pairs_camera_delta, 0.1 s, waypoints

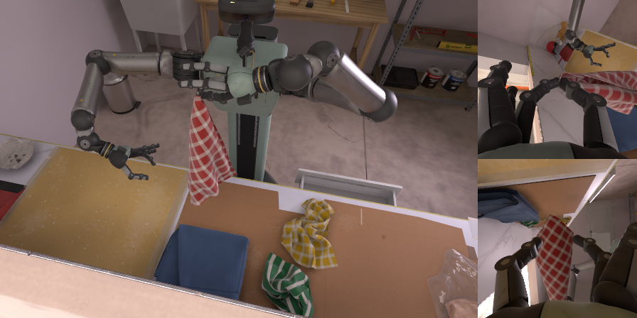R -351 41 1151, 84 46 28, 22 -78 59, 49, tips 0 -34 145, 23 103 129, 0 33 146, -23 103 129. L -92 -167 748, -92 10 39, 40 32 86, 0, tips 0 11 143, 23 -78 145, 0 -1 145, -23 -78 145. Base. Camera 1979, 1 -61 -79

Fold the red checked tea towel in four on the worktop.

R: rotation rx=+0.0 ry=-0.3 rz=-0.4 grip=+1 thumb thumb_x=+0 thumb_y=+0 thumb_z=+0 index index_x=+0 index_y=+0 index_z=+0 middle middle_x=+0 middle_y=+0 middle_z=+0 ring ring_x=+0 ring_y=+0 ring_z=+0 | L: position x=+0 y=+0 z=+2 rotation rx=+2.2 ry=+0.8 rz=-4.4 thumb thumb_x=+0 thumb_y=-20 thumb_z=-11 index index_x=+0 index_y=-1 index_z=+0 middle middle_x=+0 middle_y=+31 middle_z=-23 ring ring_x=+0 ring_y=+0 ring_z=+0 | base forward=+0 left=+0 turn_left=+0.0
